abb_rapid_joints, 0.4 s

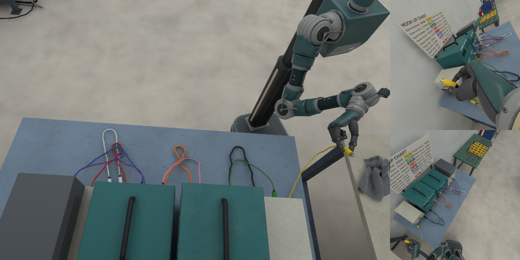R joints 25 12 -18 130 -53 -105 113, 523 -269 378, 91 -27 -32, -29 -96 0, 5, tips 18 33 124, 16 61 125, 7 46 62, -10 43 56, -22 42 51. Torso joints 786. Base. Camera 689 -917 1108, -44 22 -87, 31 95 8
MoveAbsJ [24.6,11.5,-17.6,129.9,-53.2,-105.0,113.2], vmax, fine, tool0;
g_MoveTo 4.7;
Set_thumb [17.8,33.5,123.7];
Set_index [15.9,60.8,124.9];
Set_middle [6.7,45.6,61.9];
Set_ring [-10.0,43.0,55.8];
Set_little [-21.8,41.7,50.9];
Set_torso [785.7];
Set_base [0.0,0.0,0.0];

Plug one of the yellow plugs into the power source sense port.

MoveAbsJ [33.7,13.2,-18.2,129.8,-62.3,-105.6,113.8], vmax, fine, tool0;
g_MoveTo 0.0;
Set_thumb [16.8,44.5,120.7];
Set_index [17.6,49.6,121.3];
Set_middle [6.7,45.5,62.8];
Set_ring [-10.2,43.3,55.7];
Set_little [-21.1,40.9,51.4];
Set_torso [784.5];
Set_base [-0.1,0.0,0.0];
